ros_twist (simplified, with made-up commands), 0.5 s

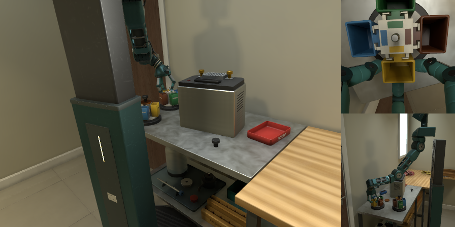R 505 178 85, -5 -16 -99, -45 89 -12, 36, tips 0 -32 152, 29 17 152, -11 6 149. Base. Camera -628 -611 470, 77 52 -36, 53 -84 -9

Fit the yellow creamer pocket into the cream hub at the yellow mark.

twist: {linear: {x: 0.000, y: 0.000, z: 0.000}, angular: {x: 0.00, y: 0.00, z: 0.00}}
gripper: {position: 0.046}
thumb: {thumb_x: -0.001, thumb_y: -0.032, thumb_z: 0.007}
index: {index_x: 0.033, index_y: 0.027, index_z: 0.010}
middle: {middle_x: -0.019, middle_y: 0.007, middle_z: 0.004}
cmd_vel: {linear: {x: 0.000, y: 0.000}, angular: {z: 0.000}}
